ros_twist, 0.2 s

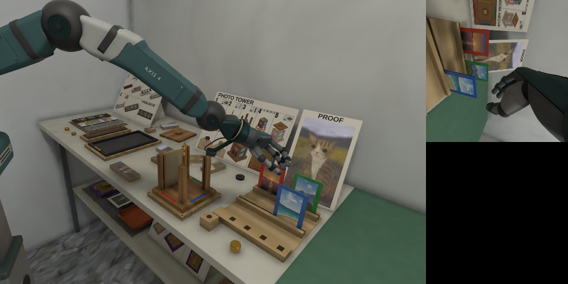R -140 -774 204, -65 -44 -62, 54 -84 3, 23, tips 15 28 124, 21 66 125, 4 66 125. Base. Camera -663 -371 535, 86 -34 -39, -35 -94 5

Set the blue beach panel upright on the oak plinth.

twist: {linear: {x: -0.006, y: -0.034, z: -0.041}, angular: {x: 0.00, y: 0.00, z: 0.00}}
gripper: {position: 0.023}
thumb: {thumb_x: 0.000, thumb_y: 0.000, thumb_z: 0.000}
index: {index_x: 0.000, index_y: 0.000, index_z: 0.000}
middle: {middle_x: 0.000, middle_y: 0.000, middle_z: 0.000}
cmd_vel: {linear: {x: 0.002, y: 0.000}, angular: {z: 0.00}}
